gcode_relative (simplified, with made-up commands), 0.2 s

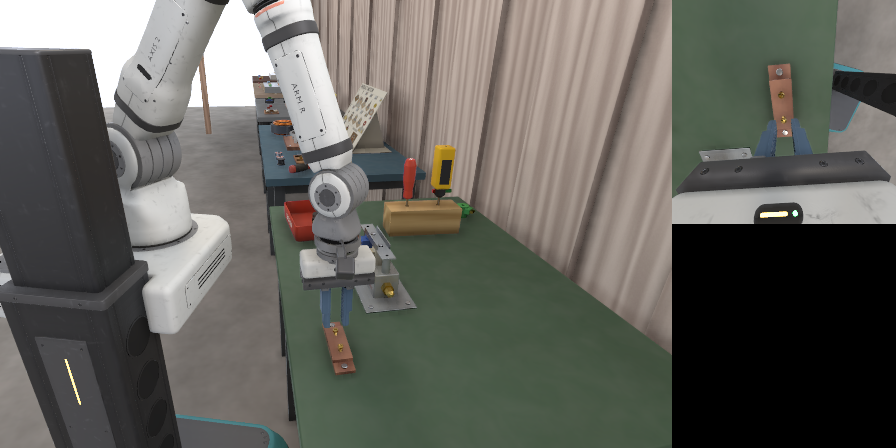R -68 -377 894, 0 0 -100, -32 95 0, 20. Base. Camera -617 -439 1310, 91 11 -41, 12 -99 2

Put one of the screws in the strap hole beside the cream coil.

G91 G1 X-0.7 Y0.0 Z0.0 A0.1 B-0.4 C0.0 S20.2
